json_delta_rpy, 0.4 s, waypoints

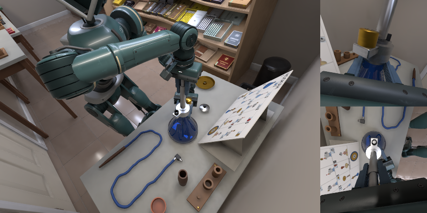R 465 -128 311, 0 0 -100, -99 12 0, 21. L 465 -132 160, 11 -99 0, -99 -11 0, 46. Base. Camera 575 -519 722, -31 55 -77, 93 36 -11

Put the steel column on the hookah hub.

{"right": {"position": {"x": 0.0, "y": -0.1, "z": -1.0}, "rotation": {"roll": 0.1, "pitch": -0.1, "yaw": -6.6}, "grip": 0.33}, "left": {"position": {"x": 0.2, "y": -0.1, "z": -0.9}, "rotation": {"roll": 0.4, "pitch": -0.3, "yaw": 0.1}, "grip": 0.33}, "base": {"forward": 0.1, "left": -0.1, "turn_left": 0.0}}
